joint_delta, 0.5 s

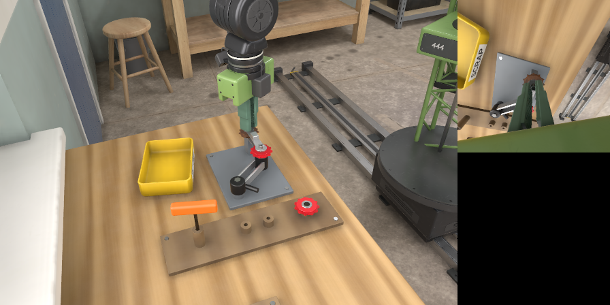R joints 6 45 93 0 42 75, 916 -84 64, -1 0 -100, -99 -16 1, 9. Torso joints 520. Camera 1354 425 517, -48 -64 -60, -77 64 -7

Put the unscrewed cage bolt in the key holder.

R500500499497500028491
